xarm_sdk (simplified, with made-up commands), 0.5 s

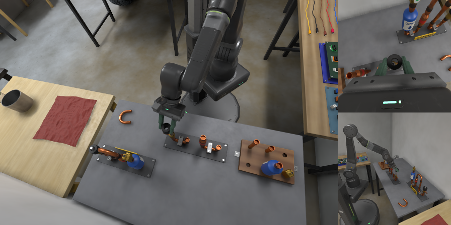R 241 -482 993, 27 -47 -84, -86 -51 0, 39. Base. Camera 487 -522 1592, -44 13 -89, 54 83 -14
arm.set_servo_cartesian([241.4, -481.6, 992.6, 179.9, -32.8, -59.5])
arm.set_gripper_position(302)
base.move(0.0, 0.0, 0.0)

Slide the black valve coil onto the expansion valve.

arm.set_servo_cartesian([246.1, -472.3, 983.3, 179.9, -31.2, -59.3])
arm.set_gripper_position(3)
base.move(0.1, 0.0, 0.0)
